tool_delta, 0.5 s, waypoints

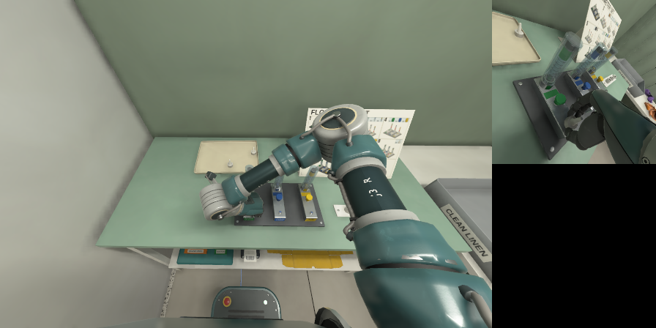R 10 568 252, 0 100 0, 88 0 47, 20, tips 15 29 124, 24 64 125, 6 65 124, -10 40 62, -21 40 56. Base. Camera 1478, 0 77 64, 100 0 0

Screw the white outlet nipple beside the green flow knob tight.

R500500500500500621484t502513497i498492498m500493498r500500496l500501496 B500500500
